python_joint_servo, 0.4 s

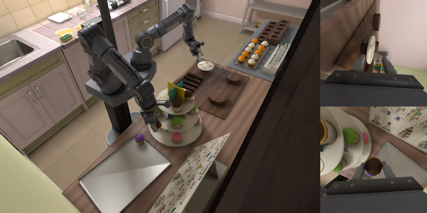R joints -7 27 -20 89 -6 55 -39, 523 -294 209, 15 8 -99, 50 -87 1, 50. L joints 56 54 -31 87 80 101 -71, 351 510 73, 80 -56 -21, 17 -12 98, 52. Torso joints 591. Base. Camera 920 -751 988, -42 53 -73, 81 58 -4
right.servo_j([-0.126, 0.467, -0.350, 1.547, -0.099, 0.956, -0.676])
right.gripper.move(0.050)
left.servo_j([0.986, 0.939, -0.549, 1.510, 1.405, 1.763, -1.240])
left.gripper.move(0.052)
torso.move(0.591)
base.move(0.000, 0.000, 0.000)

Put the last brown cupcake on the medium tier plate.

right.servo_j([-0.355, 0.344, -0.334, 1.609, -0.183, 1.075, -0.427])
